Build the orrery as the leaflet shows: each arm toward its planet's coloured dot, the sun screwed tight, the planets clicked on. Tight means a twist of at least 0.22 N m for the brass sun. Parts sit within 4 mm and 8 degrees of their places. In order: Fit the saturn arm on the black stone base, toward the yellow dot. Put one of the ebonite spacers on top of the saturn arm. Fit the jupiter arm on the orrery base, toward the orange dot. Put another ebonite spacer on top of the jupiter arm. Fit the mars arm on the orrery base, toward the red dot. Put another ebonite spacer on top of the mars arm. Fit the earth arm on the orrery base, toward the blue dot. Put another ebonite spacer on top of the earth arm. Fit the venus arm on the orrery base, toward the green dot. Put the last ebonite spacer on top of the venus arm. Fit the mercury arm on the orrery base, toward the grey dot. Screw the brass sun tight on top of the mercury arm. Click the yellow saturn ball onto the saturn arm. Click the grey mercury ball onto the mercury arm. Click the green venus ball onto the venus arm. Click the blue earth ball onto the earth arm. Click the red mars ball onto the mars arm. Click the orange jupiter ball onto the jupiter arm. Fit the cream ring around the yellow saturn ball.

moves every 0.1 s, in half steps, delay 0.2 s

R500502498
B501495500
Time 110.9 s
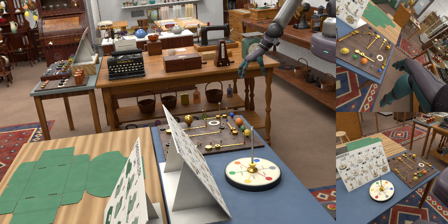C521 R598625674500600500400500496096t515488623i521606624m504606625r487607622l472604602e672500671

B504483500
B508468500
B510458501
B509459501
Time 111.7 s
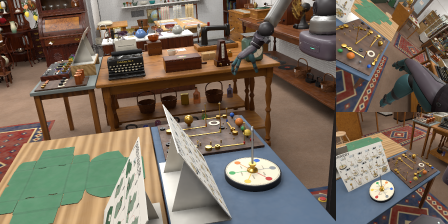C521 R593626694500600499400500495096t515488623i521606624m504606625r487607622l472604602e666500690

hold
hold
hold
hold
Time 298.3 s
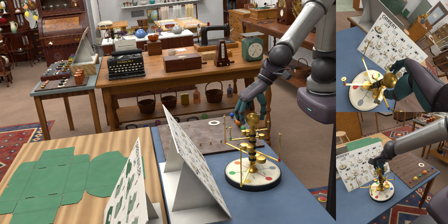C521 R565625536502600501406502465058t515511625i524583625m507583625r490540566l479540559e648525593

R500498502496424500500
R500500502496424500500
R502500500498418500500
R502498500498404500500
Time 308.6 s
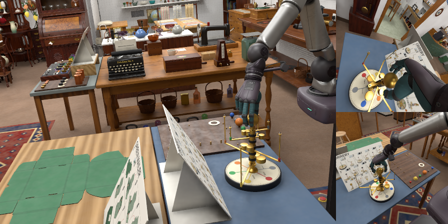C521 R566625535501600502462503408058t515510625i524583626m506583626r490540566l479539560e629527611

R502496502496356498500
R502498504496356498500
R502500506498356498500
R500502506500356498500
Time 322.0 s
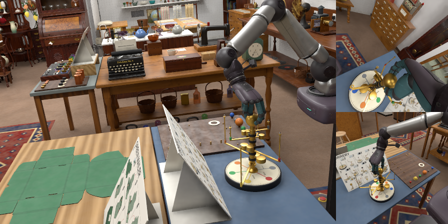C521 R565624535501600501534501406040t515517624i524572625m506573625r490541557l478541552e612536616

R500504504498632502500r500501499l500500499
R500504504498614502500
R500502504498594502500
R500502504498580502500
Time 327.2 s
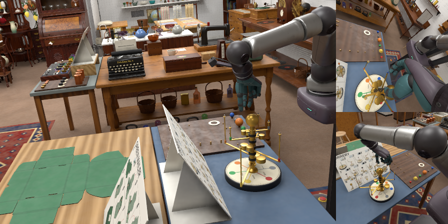C521 R558615550493599489553513584046t515516624i524577625m506578625r489540566l478539560e632545561

R507550638475512518500e528450558
R525562633479510517500e532452560
R541568625481510515500
R556574616485508513500
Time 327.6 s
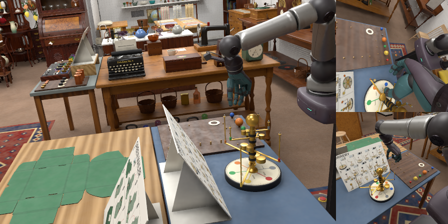C521 R555621571482595476556530577046t515516624i524577625m506578625r490540566l478539560e635537571

R564578610487508511500
R570580607489508511500
R571582605489508511500
R571582603489508511500
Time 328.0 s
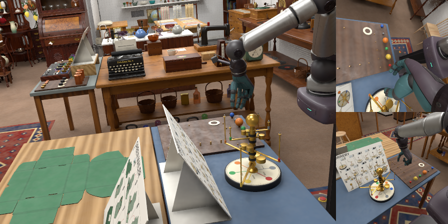C521 R563632588474591468557541571046t515516624i524577625m506578625r490540566l478539560e640531579

R571582603489506511500
R569582599489506511500
R565584594489506509500
R551590575492506507500
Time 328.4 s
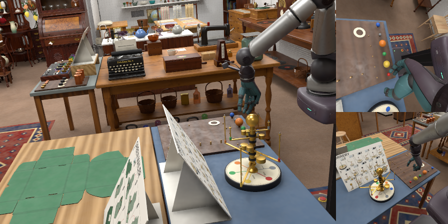C521 R573645604468587464557549566046t515516624i524577625m506578625r490540566l478539560e639529586

R538592552494504504500
R522586531
R511574515
R507552508
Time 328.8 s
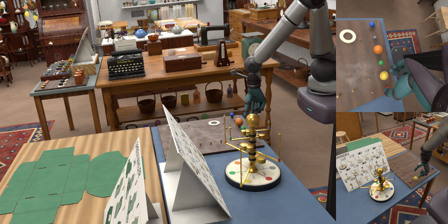C521 R580658615464584460557554562046t515516624i524577625m506578625r490540566l478539560e630531589

hold
hold
R502506502
hold
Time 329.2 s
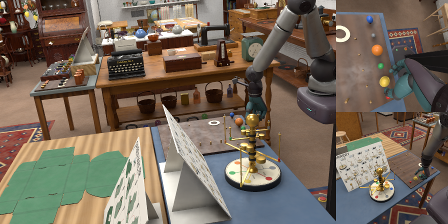C521 R581666616463584460557554562046t515516624i524577625m506578625r490540566l478539560e624534589

hold
hold
hold
hold
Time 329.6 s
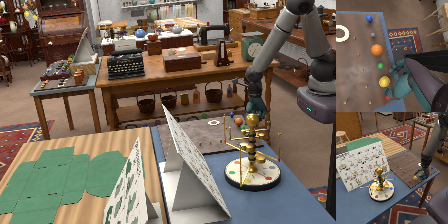C521 R581667616463584460557554562046t515516624i524577625m506578625r490540566l478539560e623534589

hold
hold
R500502500
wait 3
R494518494
R487532487
R483544481
R483544479
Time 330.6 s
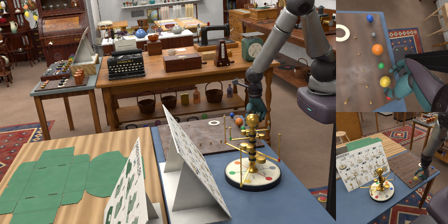C521 R580668615463584460557554562046t515516624i524577625m506578625r490540566l478539560e621535588

R489532487500500502500
hold
hold
hold
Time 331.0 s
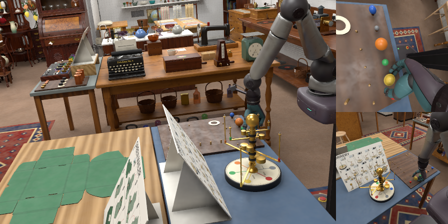C521 R578674613463584460557554562046t515516624i524577625m506578625r490540566l478539560e616539586

R500504500
Ri500501500
Rt500505500i500495500m500495500
hold
Rm500495500
Rt500504500i500495500m500495500
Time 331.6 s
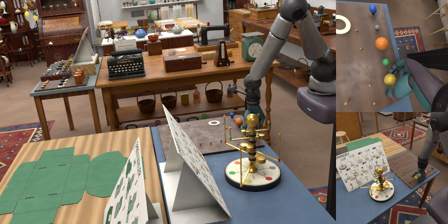C521 R578674612463584460557554562039t515519624i524573625m506574625r490540566l478539560e616539586

Rt500504500i500495500m500495500
Ri500495500m500495500
Rt500504500i500495500m500495500
Rt500504500i500495500m500495500
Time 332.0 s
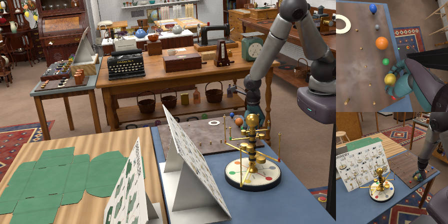C521 R578674612463584460557554562029t515524624i524567625m506568625r490540566l478539560e616539586

Rt500501500i500495500m500498500
Rt500503499i499499499m500499499l501501499
Rt500507498i499498499m500497498r500500497l501501497
Rt500507499i499499499m500498499
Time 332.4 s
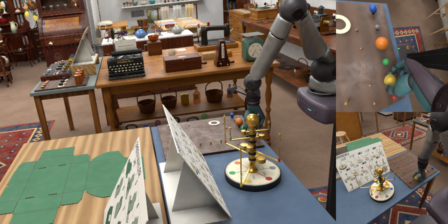C521 R578674612463584460557554562026t515524624i524564626m506566626r490540566l479539560e616539586

R502500502t500505499i500497499m500497499r500500497
R502490502r500500497l500500498
R502478498l500500498
R493458482500494500500r500501498l500500498
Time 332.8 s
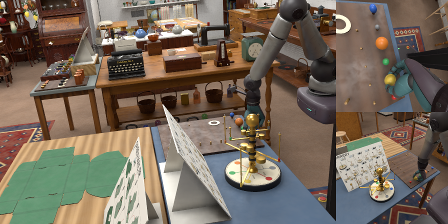C521 R578673612463584460557554562025t515525624i524565625m506566625r491540562l479540556e616539586

R483440461500486500500
R471422434500480500500
R464410414500474500500r499501499l500501499
R459404405500470500500t500506499
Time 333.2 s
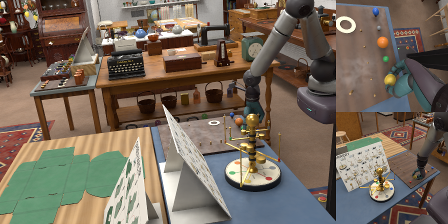C521 R575664606466584458552554566025t515525624i524565625m506566625r491541561l479540555e624535584

R457402399500468500500m500496499r499501498l500501499
R455400399498468500500t501507499i499496500l500500499
R455400397498470500500l500500499
R455398397498470500500i499496499r500500499
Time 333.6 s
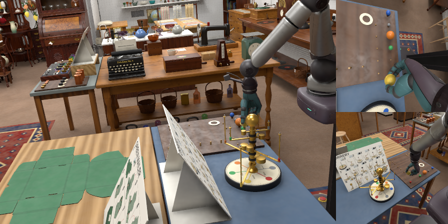C521 R569650592472584453542554573025t515526624i524565625m506565625r490542559l478541554e636531583

R457400397500468500500l501501499
R457400395500468500500
R457402395500466500500
R458406389498466500500
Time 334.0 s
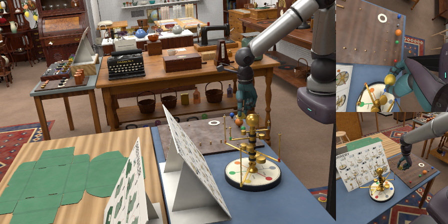C521 R562634575481584449530554579024t515525624i524564625m506565625r490542558l479541553e641529583

R458412387498464500500
R462420378498460500500
R463430372498458500500
R465440366498454500500
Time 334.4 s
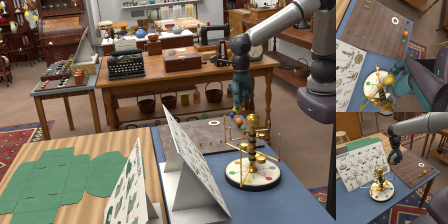C521 R556620557491584447514554583024t515525624i524564625m506565625r490542558l479542552e640531580

R468450362498452500500
R472462360498450500500
R476472357498448500500
R480484357498448500500
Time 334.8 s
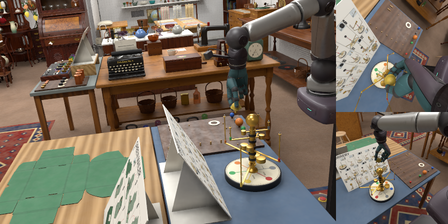C521 R551611536505584446493554584024t515525624i524564625m506565625r490542558l479542552e634536573

R482492359498448500500
R484498361498448500500
R487500367498450500500
R491508392498460500500
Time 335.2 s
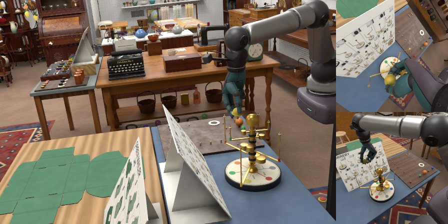C521 R548609513520584449470554578024t515525624i524564625m506565625r490542558l479542552e625547564

R495516422498472500500
R497514458498484500500
hold
hold
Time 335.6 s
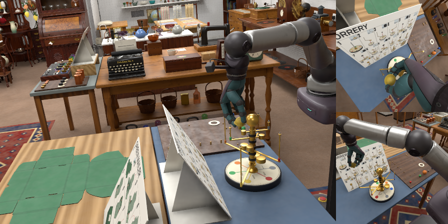C521 R547611498529584454457555572024t515525624i524564625m506565625r490542558l479542552e617558558

hold
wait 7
R504500504
hold
hold
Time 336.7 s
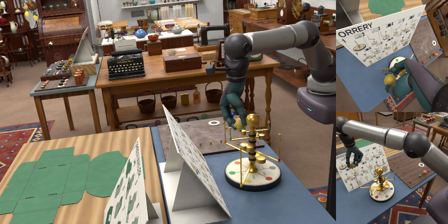C521 R547611498530584454456555571024t515525624i524564625m506565625r490542558l479542552e616559558

hold
hold
R502514504
R502526504498500496500
R502538504496500494500
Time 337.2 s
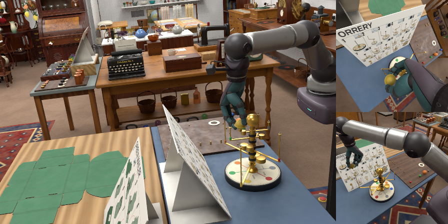C521 R547611498530584454456555571024t515525624i524564625m506565625r490542558l479542552e616559558

R500542502496500494500
R500544504496500494500
R500542504496500494500e495510492
R502538504e498510494
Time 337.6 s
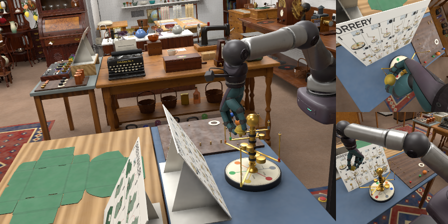C521 R547617498532582452457558570024t515525624i524564625m506565625r490542558l479542552e616560558

R502530504e500508494
R502524502t499507499i500497500r500501499e498506496
R502518502e498506496
R502512502e498504498
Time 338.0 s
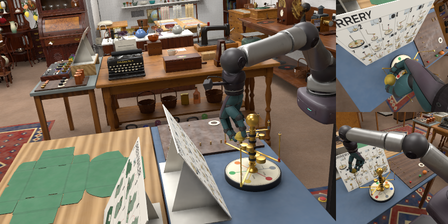C521 R547622498534580451458559569024t515525624i524564625m506565625r490542558l479542552e616560557

Re500504498
hold
hold
Rt501507499i499497499
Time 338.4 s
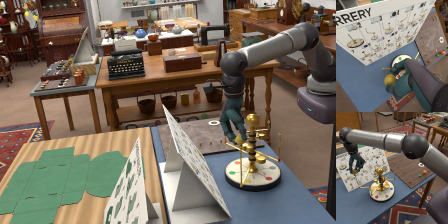C521 R547624498534580451458559569024t514526625i524564626m506565625r490543557l479542552e616561557

hold
hold
R502502504
R502504504
hold
